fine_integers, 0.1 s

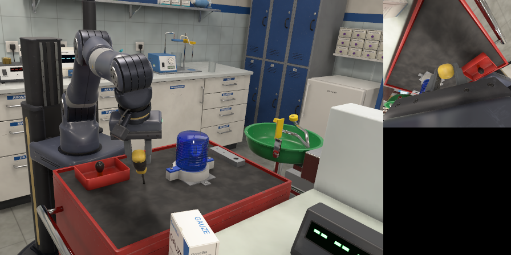R 580 -207 1026, -14 25 -96, -75 -65 -6, 32. Camera 1088 -727 1358, -54 78 -33, 81 59 7
58043,-20691,102586,-26841,12084,3483,3192

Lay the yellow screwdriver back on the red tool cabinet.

60287,-23228,98754,-26525,11973,3084,2974
